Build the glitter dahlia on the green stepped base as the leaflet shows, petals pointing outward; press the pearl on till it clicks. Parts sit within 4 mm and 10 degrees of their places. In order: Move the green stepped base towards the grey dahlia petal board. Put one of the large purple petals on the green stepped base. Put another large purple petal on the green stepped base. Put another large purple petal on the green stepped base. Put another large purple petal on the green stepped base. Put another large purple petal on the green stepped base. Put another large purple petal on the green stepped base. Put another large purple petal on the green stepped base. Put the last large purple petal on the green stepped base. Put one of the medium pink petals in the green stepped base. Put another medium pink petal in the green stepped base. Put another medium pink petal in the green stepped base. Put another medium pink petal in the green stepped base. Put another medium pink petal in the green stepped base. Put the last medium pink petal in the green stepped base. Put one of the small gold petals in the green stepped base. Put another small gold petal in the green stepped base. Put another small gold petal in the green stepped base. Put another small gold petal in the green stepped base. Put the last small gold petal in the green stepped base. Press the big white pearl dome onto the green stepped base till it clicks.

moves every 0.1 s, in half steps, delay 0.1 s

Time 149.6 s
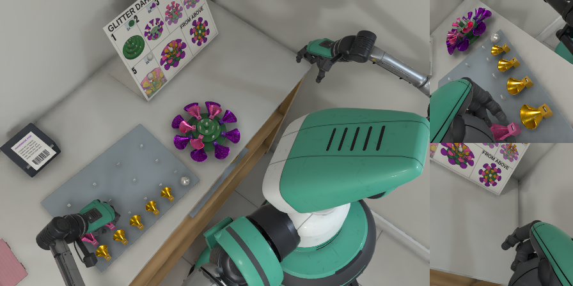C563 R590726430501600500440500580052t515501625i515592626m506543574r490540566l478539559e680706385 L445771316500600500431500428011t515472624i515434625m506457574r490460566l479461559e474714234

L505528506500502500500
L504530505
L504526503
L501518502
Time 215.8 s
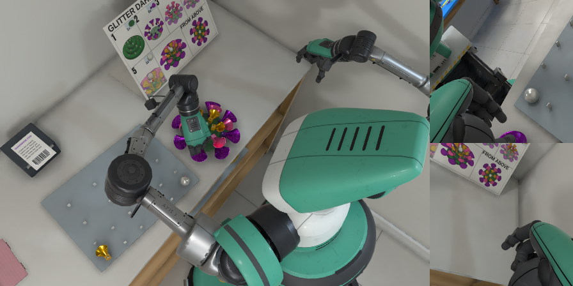C563 R590726431501600500440501580052t515501625i515592626m506543574r490540566l478539559e680706385 L497759369502600501450500587008t515470625i515436625m507457573r490460565l479461559e462696315

L415498377497414499500
L415502377497414499500
L414498379497414499500
L414500379497412499500
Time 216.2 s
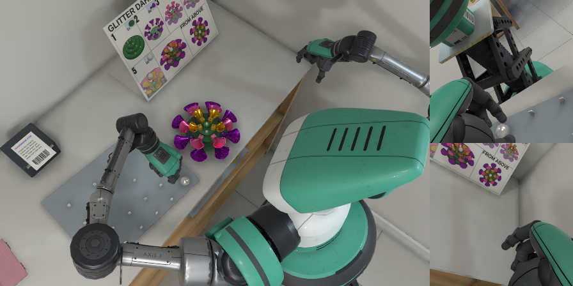C563 R590726430501600500440500580052t515501625i515592626m506543574r490540566l478539559e681706385 L479759344501600502409500542008t515470625i515436625m507457574r490459566l478461560e455700275

L416502378497414499500
L416500380498414501500
L415500381498414501500e581554362
L415500381497414499500e587558385
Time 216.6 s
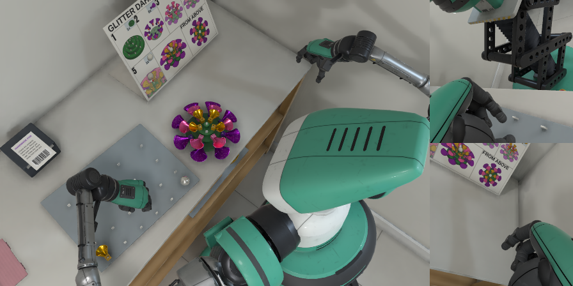C563 R590726430501600500440500580052t515501625i515592626m506543574r490540566l478539559e681706385 L462759319500600502402500481008t515470625i515436625m507457574r490459566l478461560e468711241

L418502384497418499500e584554411
L427506397497428499500e575538433
L440516416496442502500e558524455
L459528446496462502500e536514474
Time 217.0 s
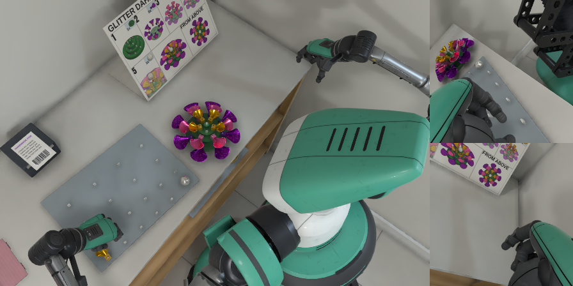C563 R590726430501600500440500580052t515501625i515592626m506543574r490540566l478539559e680706385 L447761298501600501425501434008t515470625i515436625m507457574r490459566l478461560e483720226

L478536473498480501500e517510490
L491538491
L497536499
L500532500
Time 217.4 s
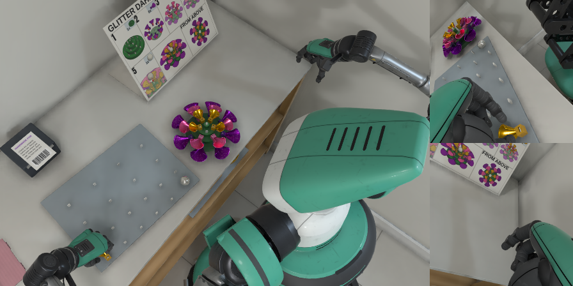C563 R590726430501600500440500580052t515501625i515592626m506543574r490540566l478539559e680706385 L444768294501600500431501428008t515470625i515436625m507457574r490459566l478461560e486721224

L500522500
hold
L500502500
L500500500
